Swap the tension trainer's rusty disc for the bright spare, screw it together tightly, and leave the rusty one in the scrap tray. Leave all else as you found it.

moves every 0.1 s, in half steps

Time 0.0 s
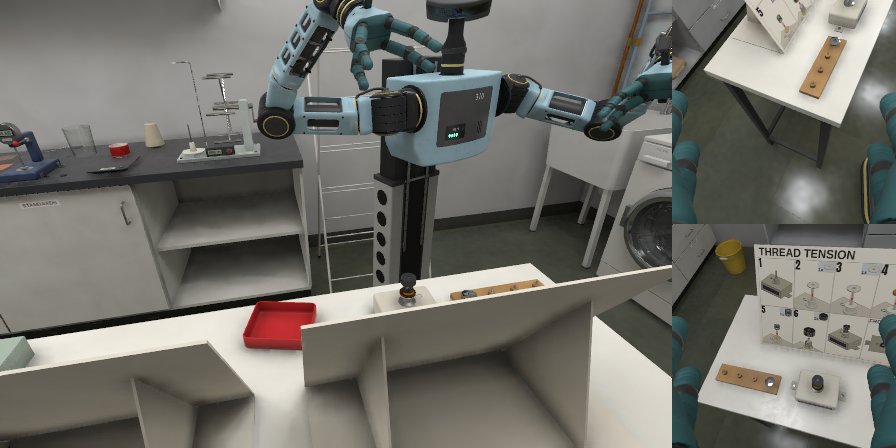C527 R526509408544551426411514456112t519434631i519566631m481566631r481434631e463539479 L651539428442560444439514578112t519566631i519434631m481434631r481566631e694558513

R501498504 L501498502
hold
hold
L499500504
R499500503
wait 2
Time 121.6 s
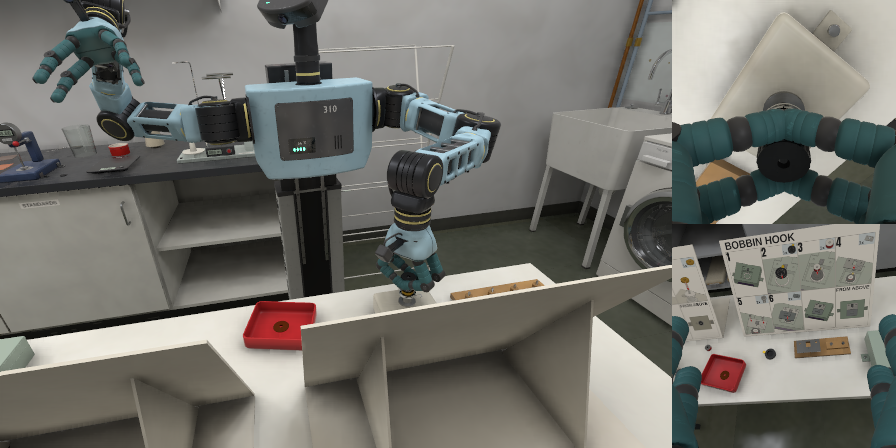C527 R401509406522551417403514482112t519434631i519566631m481566631r481434631e360539491 L530601383500600500435500576000t519503608i519496608m481496608r481504608e574549445

L501498502500628500500
L501498504500628500500
L501498504501626502500t500498499i500503498m500503498r500496498
L501498504501608502500t500501500i500500499m500500499r500499499
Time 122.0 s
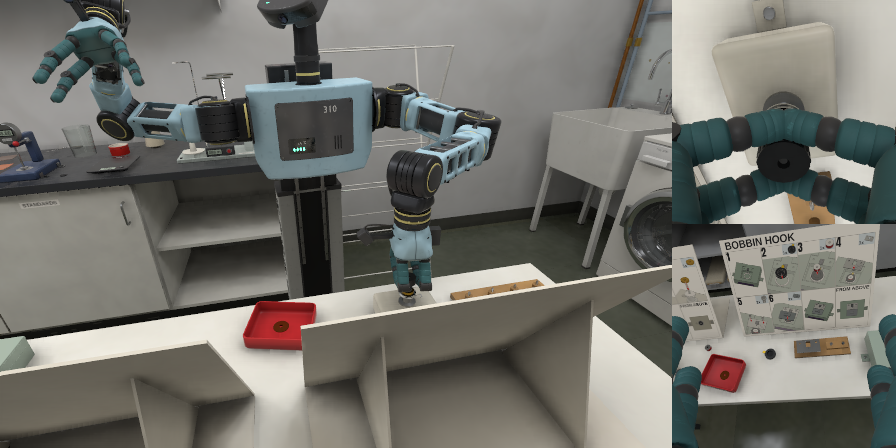C527 R401509406522551417403514482112t519434631i519566631m481566631r481434631e360539491 L530601383500600500509500600000t519503608i519496608m481496608r481504608e574548445

L501498502500580500500t500506500i500495500m500495500r500505500
L501498502500526500500t500509501i500491501m500491501r500509501
L501498502500474500500t500509501i500492501m500491501r500509501
L501500502500424500500i500493501m500492501r500507501
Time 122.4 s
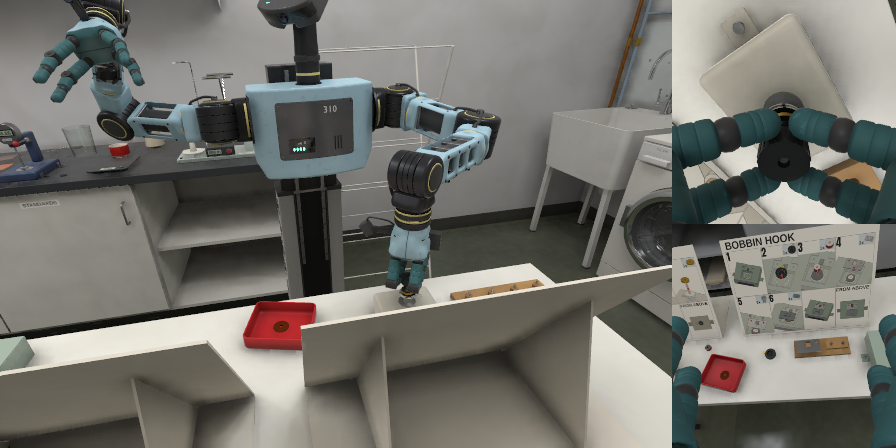C527 R401509406522551417403514482112t519434631i519566631m481566631r481434631e360539491 L530601383500600500537500593003t519510609i519491608m481491608r481509609e574548445

L503500501500392500500t500502500i500497501m500497501r500503500
L503500503500376500500i500499500
L501498504498372501500m500501500r500499500
L501498504497370499500
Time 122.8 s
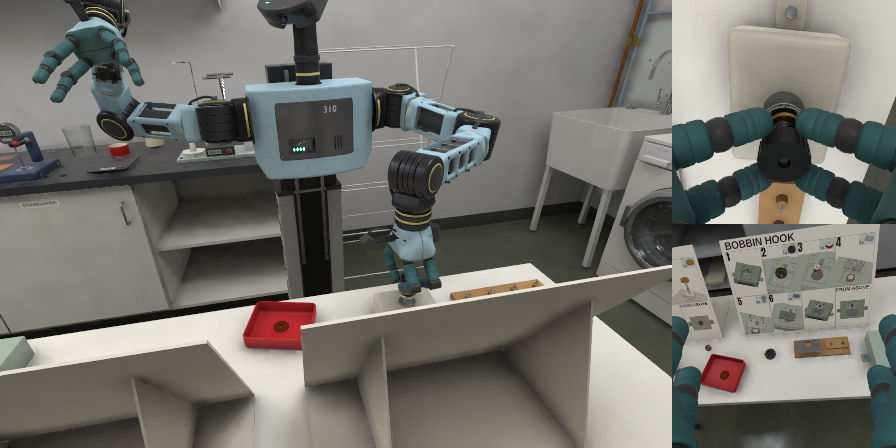C527 R401509406522551417403514482112t519434631i519566631m481566631r481434631e360539491 L530601383500600500464500593011t519514609i519486609m481486609r481514609e574548445

L501498502499370498500
L501500502500370500500e496512499
L501500502500372500500
L501498504500372500500
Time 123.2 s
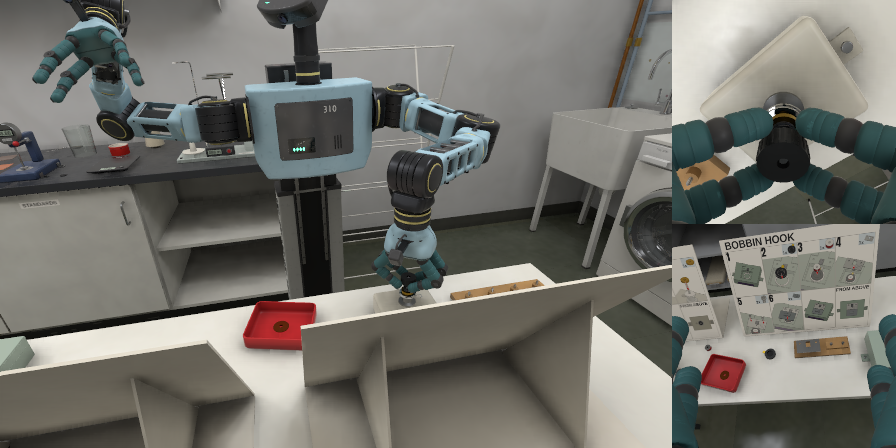C527 R401509406522551417403514482112t519434631i519566631m481566631r481434631e360539491 L530601382500600500407500538011t519514609i519486609m481487609r481513609e574550445

L501498504500372500500
L501498502500370500500
L501498502499370498500
L501498502499370498500
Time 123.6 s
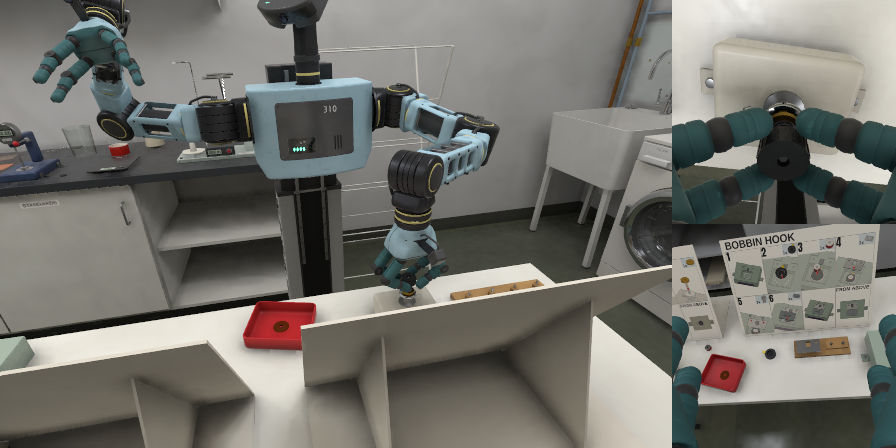C527 R401509406522551417403514482112t519434631i519566631m481566631r481434631e360539491 L530601383500600501409500459011t519514609i519486609m481487609r481513609e574551445

L501500504499372498500
L501500504500372500500
L503500503500370500500
L503498501500370500500
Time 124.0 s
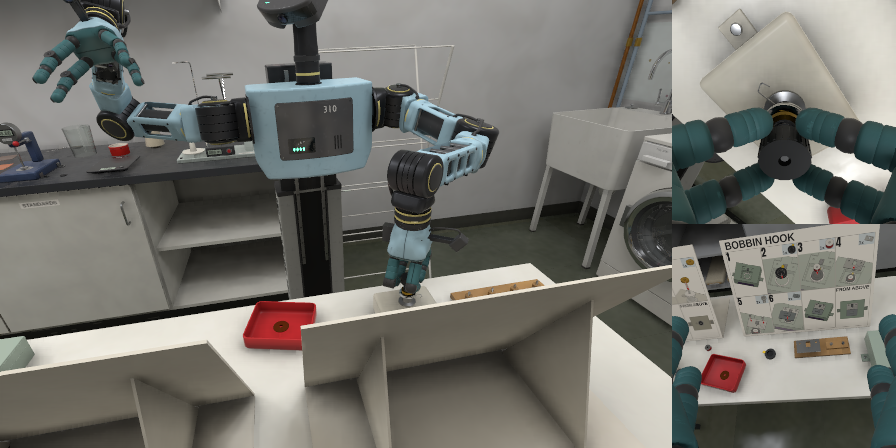C527 R401509406522551417403514482112t519434631i519566631m481566631r481434631e360539491 L530601383500600501457501410011t519514609i519486609m481487609r481513609e574552445

L501498502499370498500
L501498502499372498500
L501498502500372500500e494516500
L501500502500370500500
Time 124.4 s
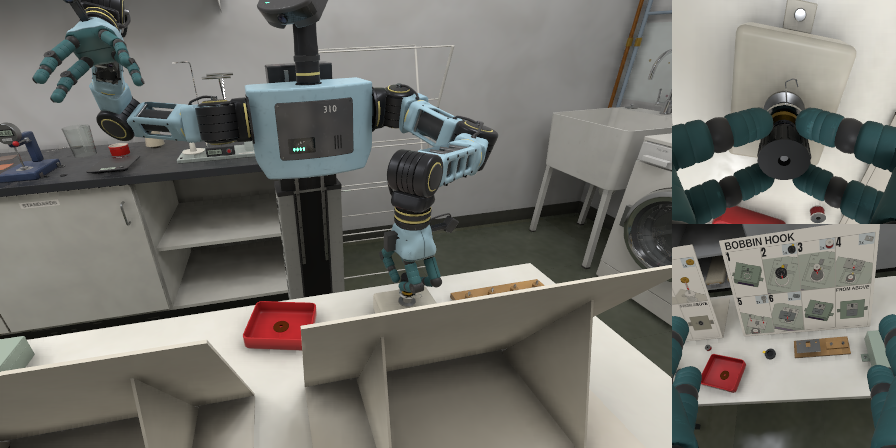C527 R401509406522551417403514482112t519434631i519566631m481566631r481434631e360539491 L530601383500600500545500411011t519514609i519486609m481487609r481513609e573554445

L501500504500370500500
L503500503500370500500
L503498503500372500500
L503498501500372500500
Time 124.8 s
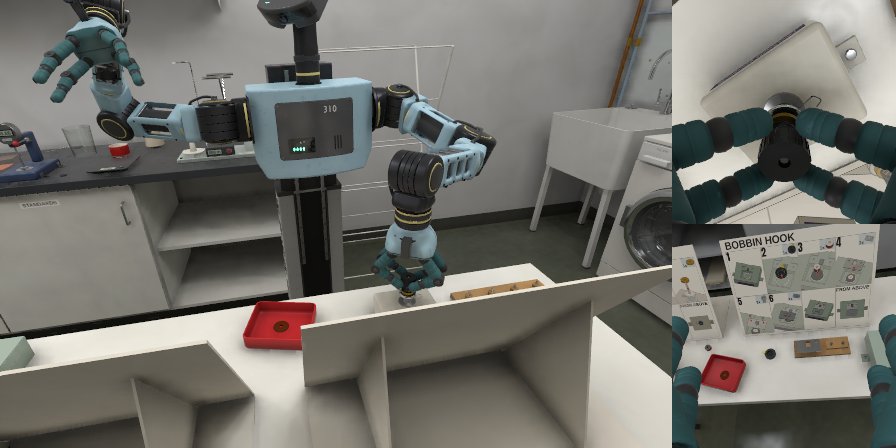C527 R401509406522551417403514482112t519434631i519566631m481566631r481434631e360539491 L530601383500600500596500471011t519514609i519486609m481487609r481513609e573557446

L501498502500374500500t500495500i500505500m500505500r500495500
L501500502500392500500
L501498502500416500500t500495500i500505500m500505500r500495500
L501500502500450500500t500495500i500505500m500505500r500495500
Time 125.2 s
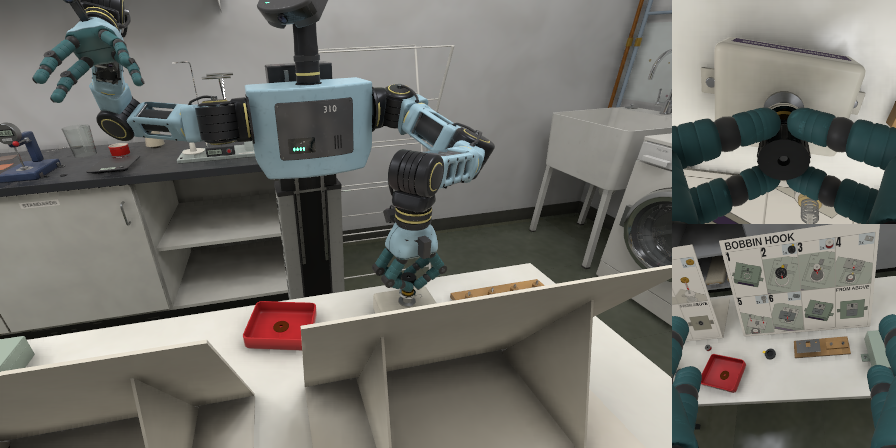C527 R401509406522551417403514482112t519434631i519566631m481566631r481434631e360539491 L530601383500600500592500538002t519509609i519491609m481491609r481509609e572558446

Lt500495500i500505500m500505500r500496500
Lt500499499i500502499m500502499r500498499
Lt500497497i500504497m500505496r500495496
Lt500495496i500507495m500508494r500492494
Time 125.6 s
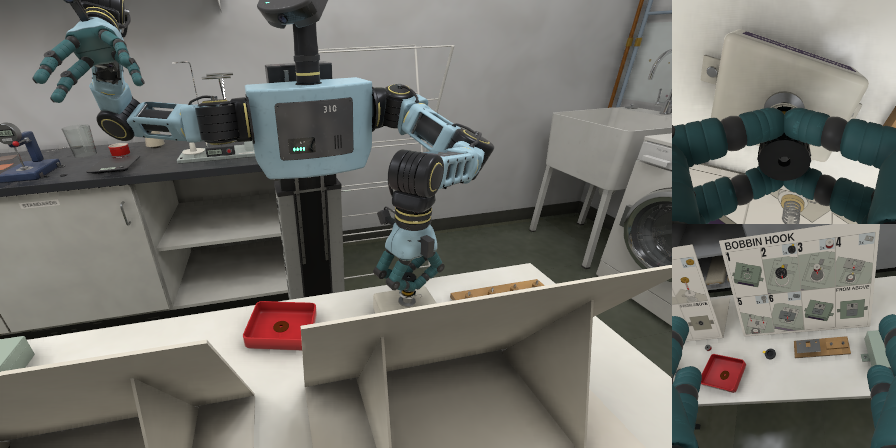C527 R401509406522551417403514482112t519434631i519566631m481566631r481434631e360539491 L530601383500600500588500547000t519506609i519494609m481494609r481506609e572559446

L501498504500504500500t500496498i500505497m500506496r500494496
L501498504500524500500
L501498504498550501500m500503498r500497498
L501498504498582501500
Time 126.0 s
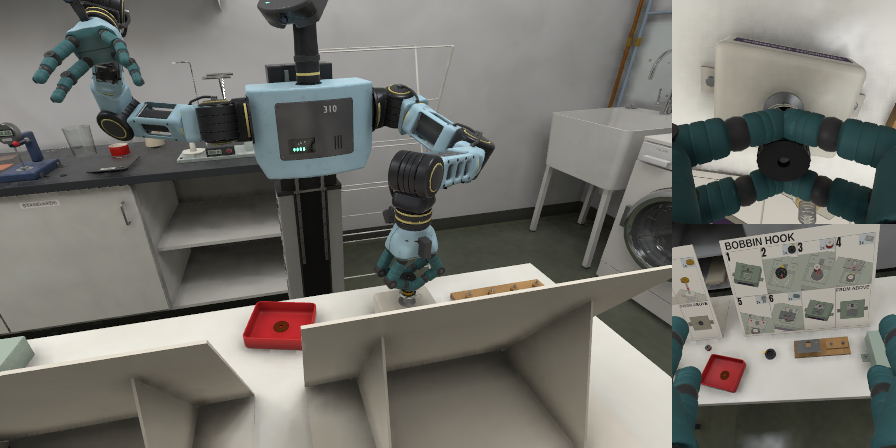C527 R401509406522551417403514482112t519434631i519566631m481566631r481434631e360539491 L530601383500600500594500535000t519504608i519495608m481496608r481504608e572558446

L501498504500608500500i500504498m500504498r500496498
L501498502500622500500t500497498i500504497m500504497
L501498502500628500500i500505497m500505497r500495497
L501498504498630501500
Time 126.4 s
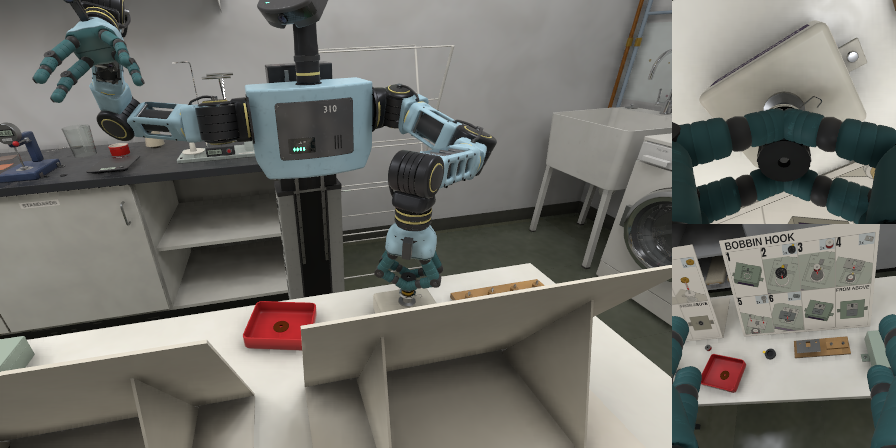C527 R401509406522551417403514482112t519434631i519566631m481566631r481434631e360539491 L530601383500600500594501466000t519504608i519496608m481496608r481504608e573556445

L501498504500630500500i500504497
L501498504500630500500
L501498502500630500500m500504497
L501498502498630501500
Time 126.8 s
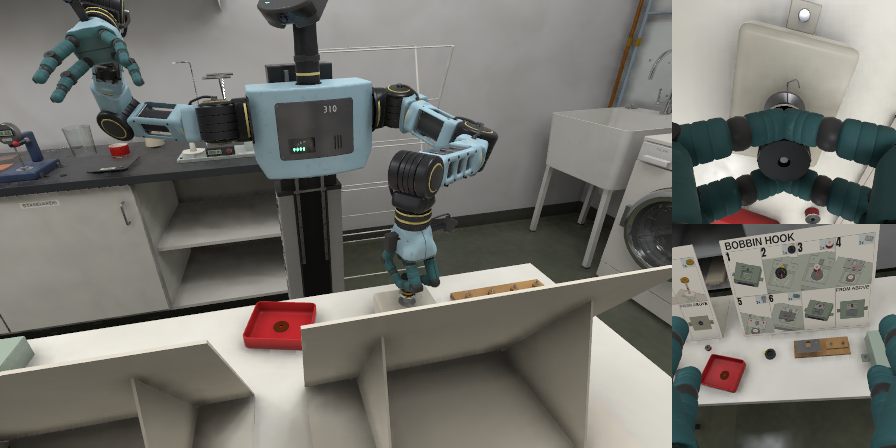C527 R401509406522551417403514482112t519434631i519566631m481566631r481434631e360539491 L530601383500600501530501405000t519504608i519496608m481496608r481504608e573554445

L501498502498630501500
L501498504500628500500
L501498504500628500500
L501498502500630500500
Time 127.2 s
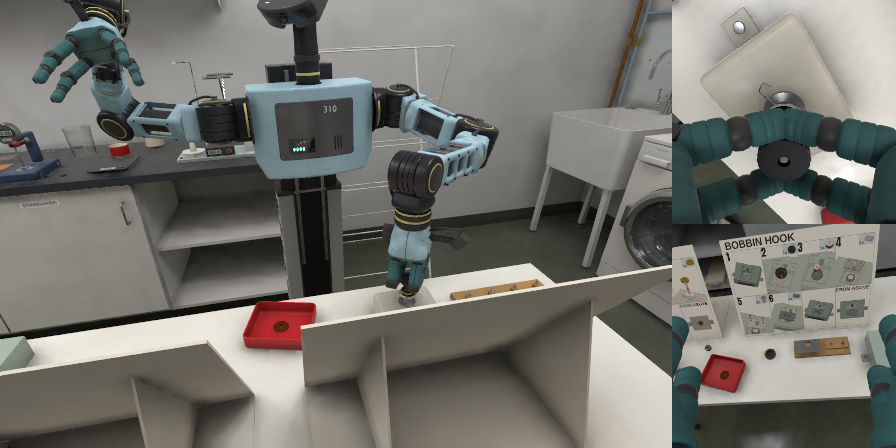C527 R401509406522551417403514482112t519434631i519566631m481566631r481434631e360539491 L530601383500600501461501408000t519504608i519496608m481496608r481504608e574552445

L501498502498630501500
L501498504498630501500
L501498504500630500500
L501498502500630500500
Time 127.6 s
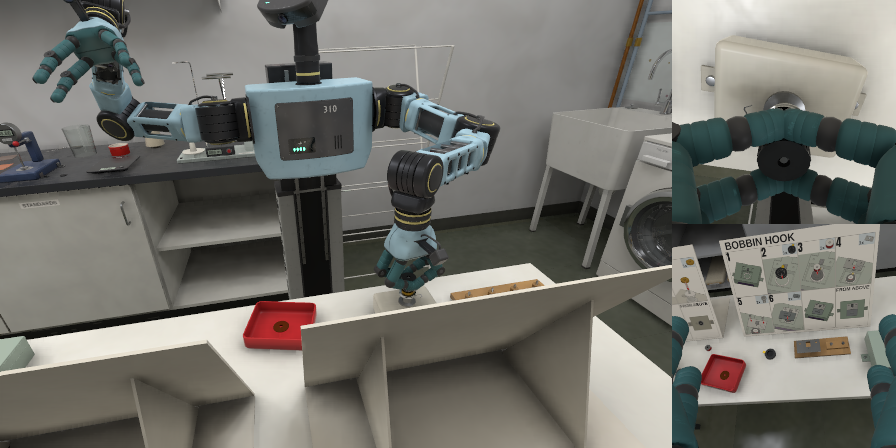C527 R401509406522551417403514482112t519434631i519566631m481566631r481434631e360539491 L530601383500600501403501475000t519504608i519496608m481496608r481504608e574551445

L501498502500628500500
L501498504501628502500
L501498504501630502500
L501498502501630502500
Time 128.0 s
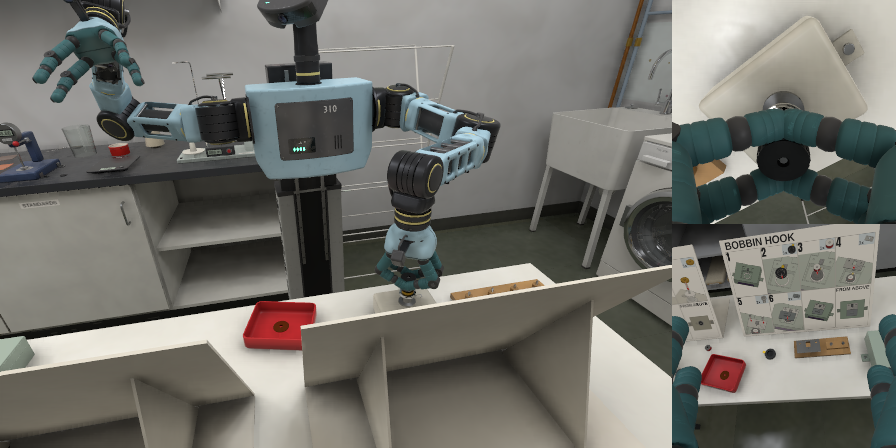C527 R401509406522551417403514482112t519434631i519566631m481566631r481434631e360539491 L530601383500600501415500552000t519504608i519496608m481496609r481504608e574549445

L501498502498630501500
L501498502498630501500
L501498502500630500500
L501498502500628500500
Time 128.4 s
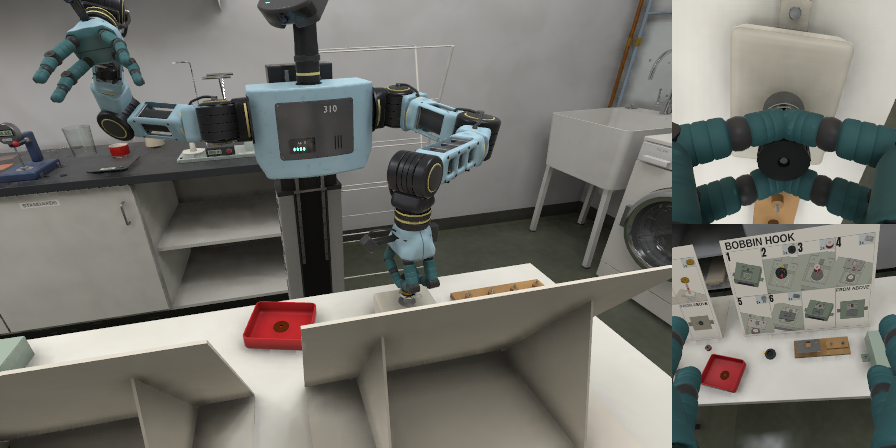C527 R401509406522551417403514482112t519434631i519566631m481566631r481434631e360539491 L530601383500600500479500598000t519504608i519496608m481496608r481504608e574548445

L501498502500626500500t500498499i500504498r500496497
L501498504500608500500t500501499i500501498m500501498r500499498
L501498504500580500500t500506500i500495500m500495500r500505500
L501498504500526500500t500509501i500491501m500491501r500509501
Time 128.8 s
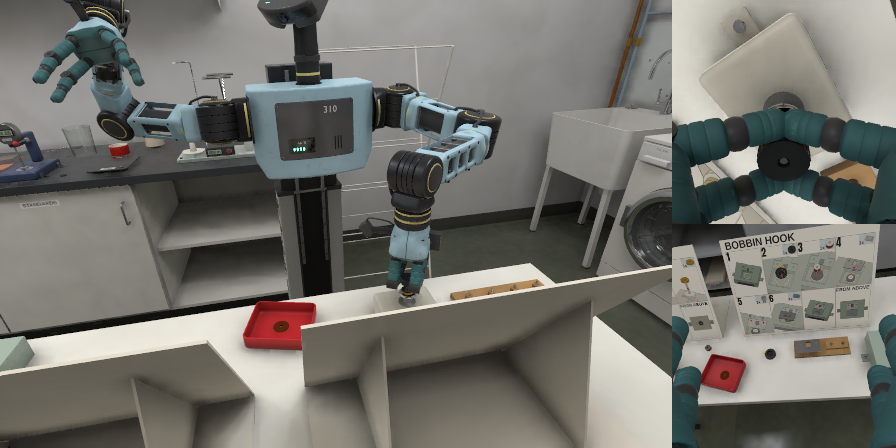C527 R401509406522551417403514482112t519434631i519566631m481566631r481434631e360539491 L530601383500600500536500593000t519505608i519495608m481496608r481505608e575547445

L501498502500474500500t500508501i500491501m500491501r500509501
L501498502500424500500m500492501r500508501
L503500501500392500500i500498500m500496500r500503500
L503500503500376500500m500499500
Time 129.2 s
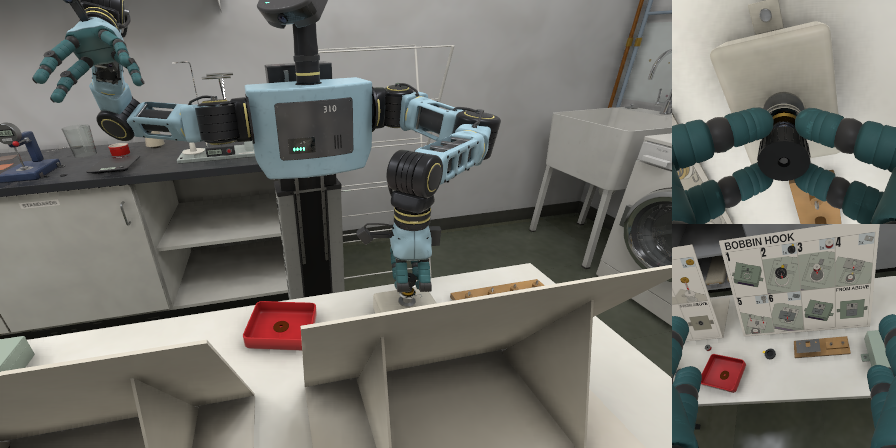C527 R401509406522551417403514482112t519434631i519566631m481566631r481434631e360539491 L530601383500600500503500600011t519513609i519487609m481486609r481514609e574548445

L503500503500372500500r500499500
L501500504500370500500m500501500e498512501
L501498502500370500500
L501498502500370500500
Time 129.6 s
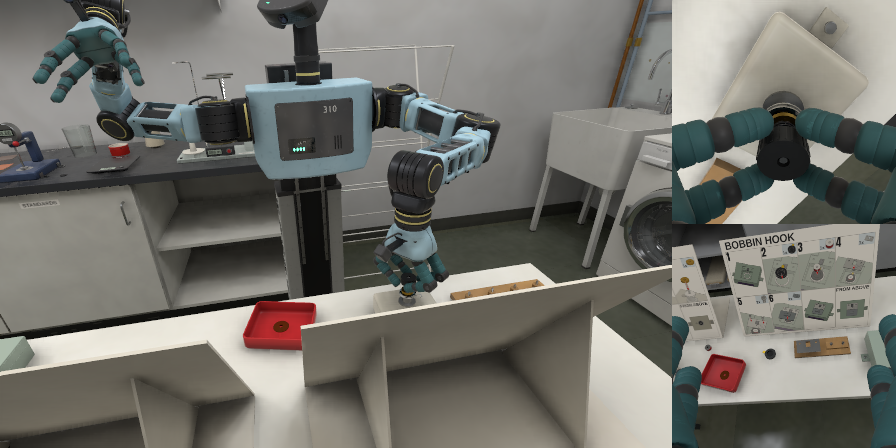C527 R401509406522551417403514482112t519434631i519566631m481566631r481434631e360539491 L530601383500600501430499571011t519513609i519487609m481487609r481513609e574549445

L501498502499370498500
L501500502499372498500
L501500504499372498500
L501500504498372501500
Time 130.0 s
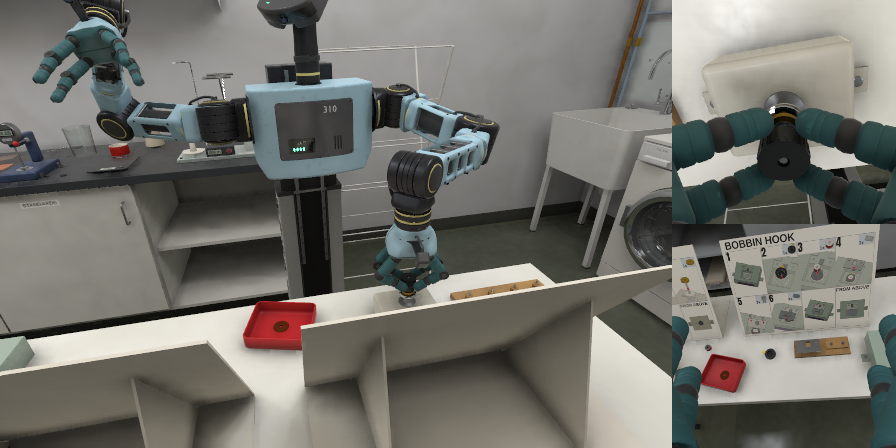C527 R401509406522551417403514482112t519434631i519566631m481566631r481434631e360539491 L530601383500600501401500489011t519513609i519487609m481487609r481513609e574550445

L501498502498370501500
L501498502500370500500
L501498502500370500500
L501500504500370500500
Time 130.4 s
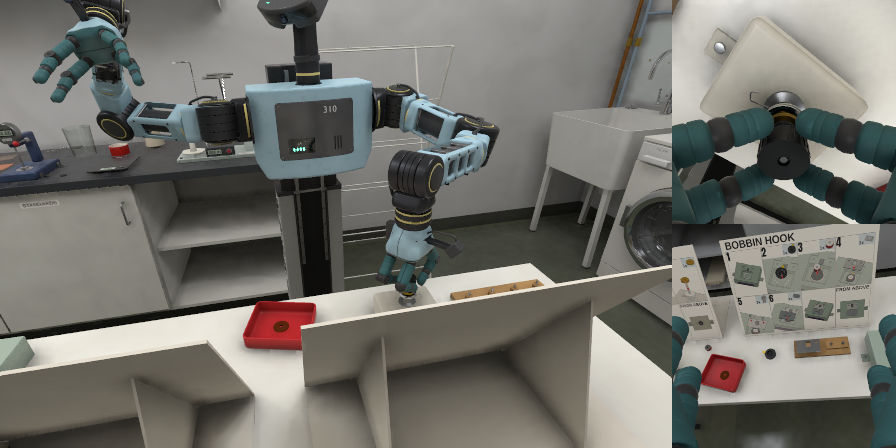C527 R401509406522551417403514482112t519434631i519566631m481566631r481434631e360539491 L530601383500600501432500427010t519513609i519487609m481487609r481513609e574552445

L501500504500372500500
L503500503500372500500
L503500501502370499500e491514497
L501498502502370499500
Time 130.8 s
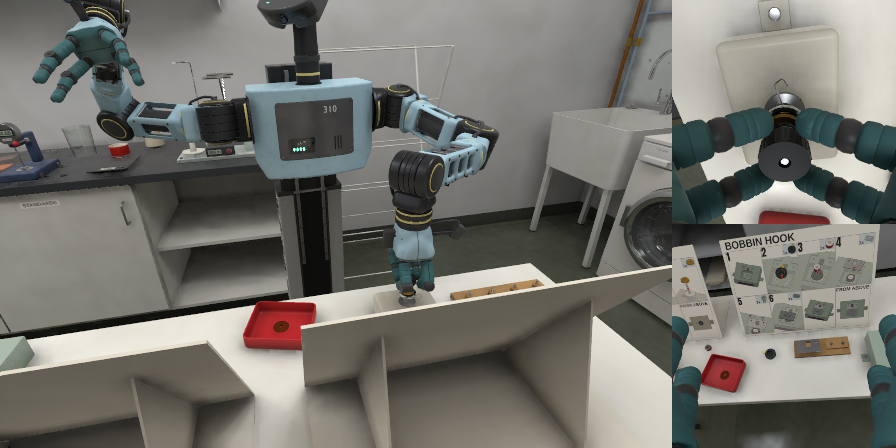C527 R401509406522551417403514482112t519434631i519566631m481566631r481434631e360539491 L530601383499600500506500400010t519513609i519487609m481487609r481513609e574553445

L501498502500370500500
L501498502499372498500
L501500502499372498500
L501500502500370500500
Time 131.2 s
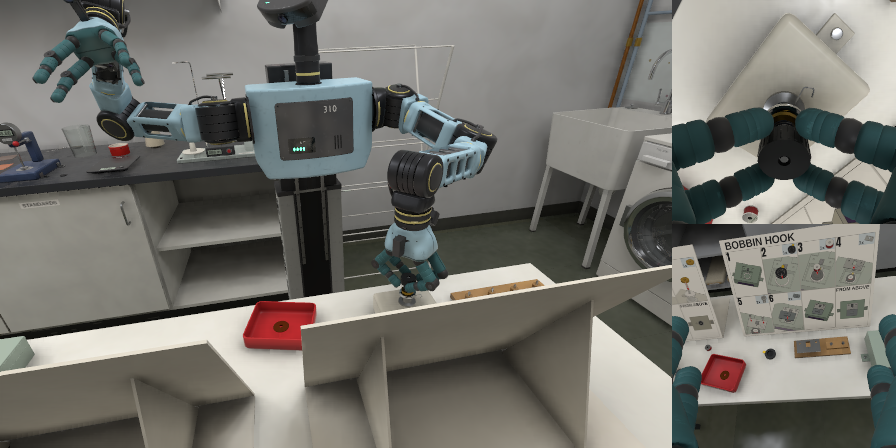C527 R401509406522551417403514482112t519434631i519566631m481566631r481434631e360539491 L530601383500600500582500443010t519513609i519487609m481487609r481513609e573555445

L501500504500370500500
L503498503500370500500
L503498503500374500500t500495500i500505500m500505500r500495500
L501500502500392500500
